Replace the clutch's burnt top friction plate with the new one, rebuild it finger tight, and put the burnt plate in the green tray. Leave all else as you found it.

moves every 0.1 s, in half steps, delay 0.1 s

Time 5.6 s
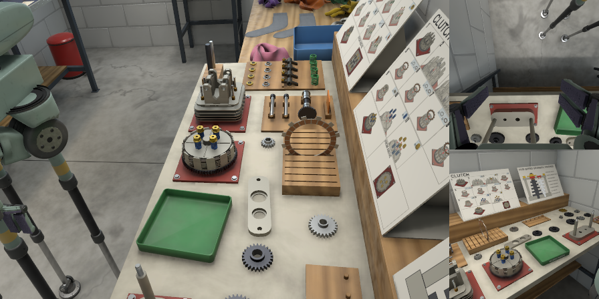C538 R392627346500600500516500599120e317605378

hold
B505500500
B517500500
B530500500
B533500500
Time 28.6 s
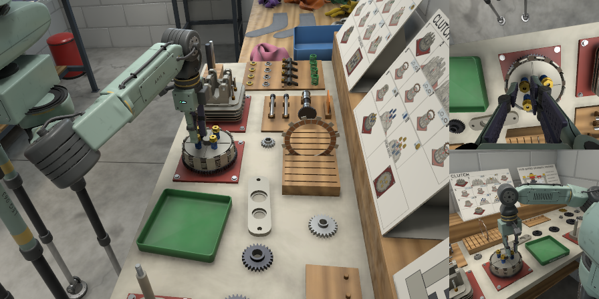C538 R466643454500600500538500592023e420596377

R500500500500608500477e500502500
R500500500500568500500
R500500500500528500500
hold
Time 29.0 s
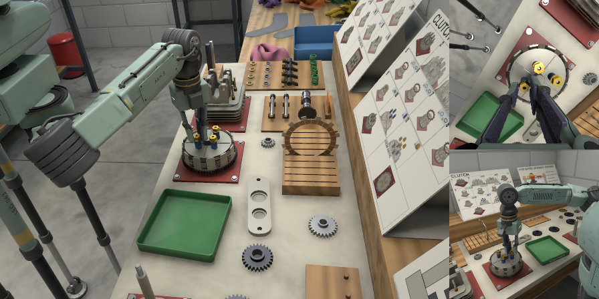C538 R467643454500600500591500542018e419595378

hold
hold
hold
hold
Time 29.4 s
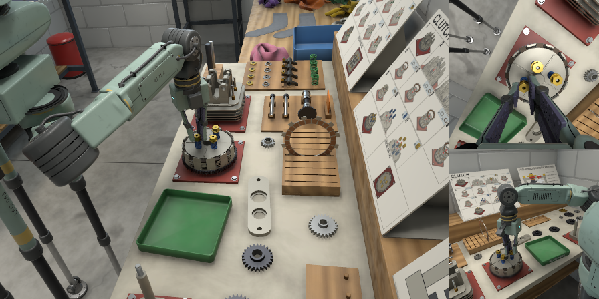C538 R467643454500600500591500542016e419595378

R498500500500492500500
R498500500500452500500
R498500500500408500500
R498500500500386500500e532558496
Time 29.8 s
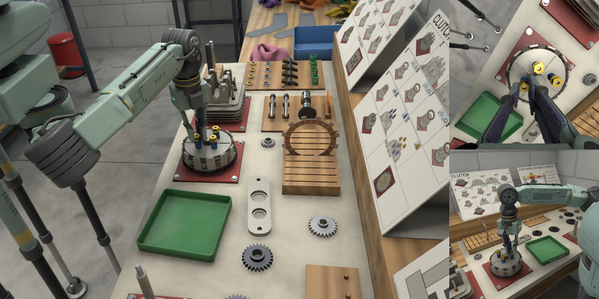C538 R467643454500600500584500554016e420597377

R498500500500382500500e515528498
R498500500500380500500e500500500
R498500500500380500500e498498500
R498500500500382500500e500502500
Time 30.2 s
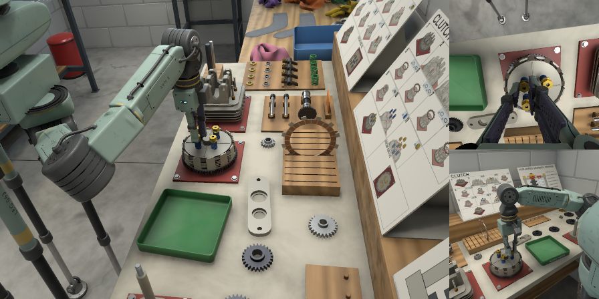C538 R467643454500600500515500599016e424603377

R498500500500382502500e500500500
R499500498500382502500e502502500
R499500498500382500500e500500500
R499500498500382500500e496492501
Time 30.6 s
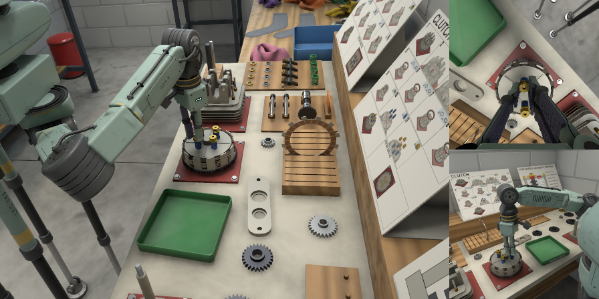C538 R467643454500600500434500575016e424604377

R499500498498382500500e502504500
R499500498498382500500e502502500
R499500498500380500500e498496500
R499500498500380500500e502502500
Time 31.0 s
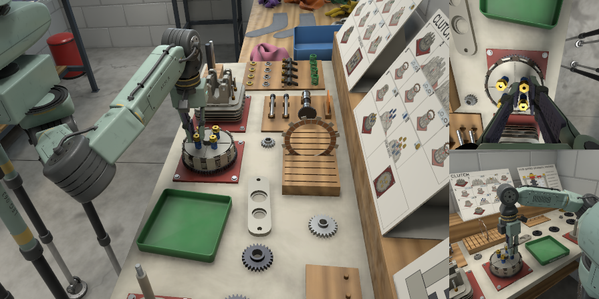C538 R466643454500600500401500487016e424604377

R499500498498382500500e502502500
R500500498498382500500e500496502
R500500498500380500500e500500500
R500500498500380500500e496496499
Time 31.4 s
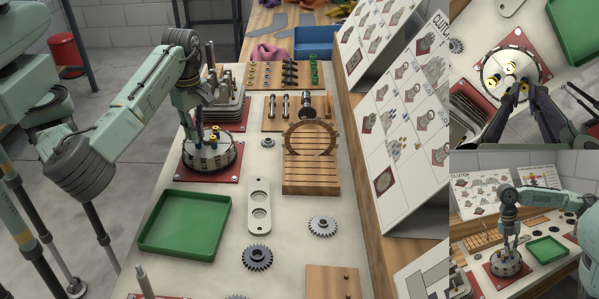C538 R466643454500600500436500423016e425604377

R500500498500384500500e500500500
R500500498500384500500e502504500
R500500498500382500500e502502500
R500500498500380500500e504510499
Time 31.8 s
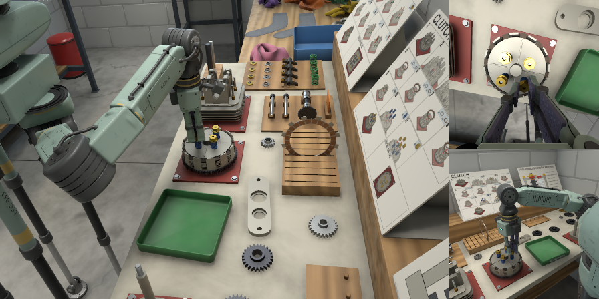C538 R466643454500600500518500402016e425604377

R500500498500390498500e513528499
R500500500500432500500
R500500500500474500500
hold
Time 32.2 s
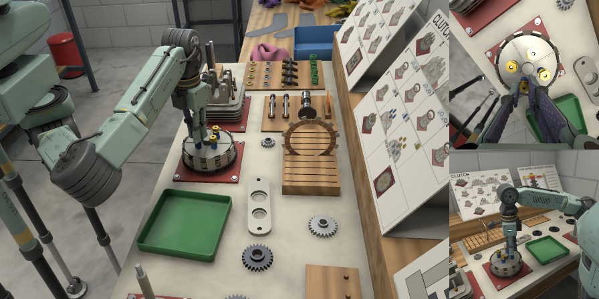C538 R466643454500600500579500439016e427608377

hold
R500500500500548500510e486476499
R500500500500596500507
R500500500500616500500e467442502
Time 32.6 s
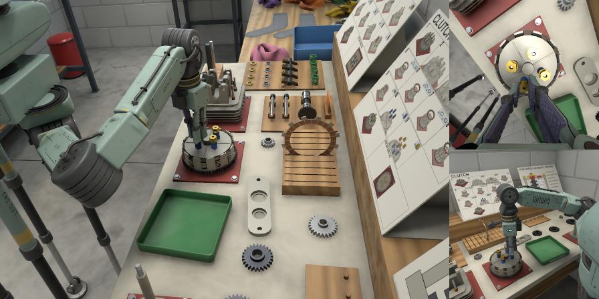C538 R466643454500600500572500431016e426607377

R500500500500618500500
R500498498500616500500e477462502
R500498500500616500500e489482501
R500500500500618500500e496492501
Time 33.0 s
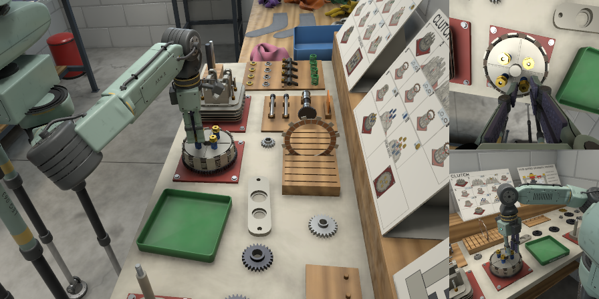C538 R466643454500600500494500400023e420596377

R500500500500618500500e502504499
R500500500500618500500e502504499
R500500500500618500500e498498501
R500500500500616500500e498500500
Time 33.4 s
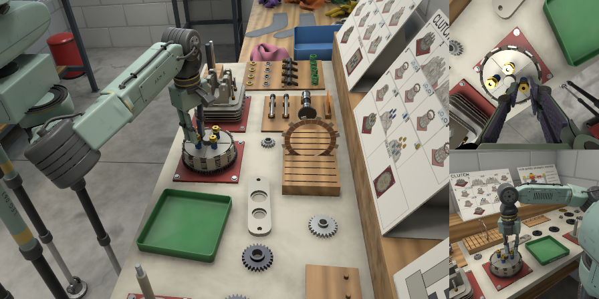C538 R466643454500600500420500440023e420596377

R500500500500618500500e504504501
R500500500500618500500e501498502
R500502500500618500500e500500500
R500500500500616500500e504504501
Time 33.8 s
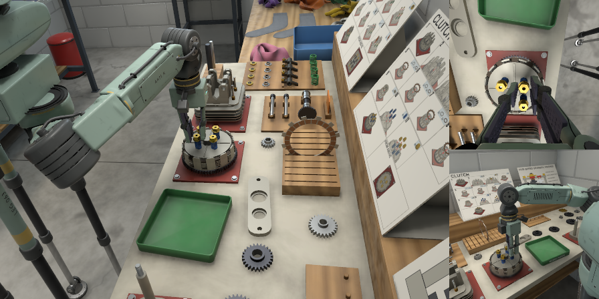C538 R466643454500600500403500523023e420596377

R500500500500618500500e500500500
R500500500500618500500e500496502
R500500500500616500500e502504500
R500500500500618500500e502504500
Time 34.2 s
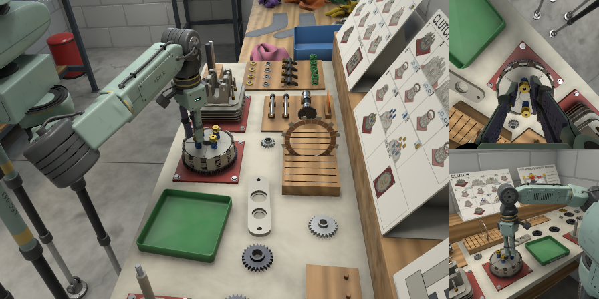C538 R466643454500600500464500593023e420596377

R500500500500618500500e500500500
R500498500500616500500e502500500
R500500500500618500500e502504499
R500500500500618500500e496494501
